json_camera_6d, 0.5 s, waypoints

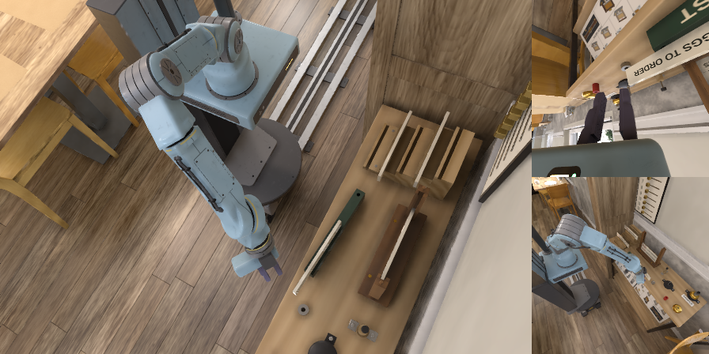R 24 225 1049, 39 73 57, 88 -47 0, 20. Base. Camera 2021, -15 -38 -91
{"arm": {"position": [0.024, 0.225, 1.049], "rotation": [-0.268, -0.501, 0.823, 0.882, -0.471, 0.001], "gripper": 0.020}, "base": [0.000, 0.000, 0.000]}

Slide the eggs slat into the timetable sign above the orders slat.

{"arm": {"position": [0.048, 0.215, 1.038], "rotation": [0.142, -0.690, 0.709, 0.982, 0.009, -0.188], "gripper": 0.020}, "base": [0.000, 0.000, 0.000]}
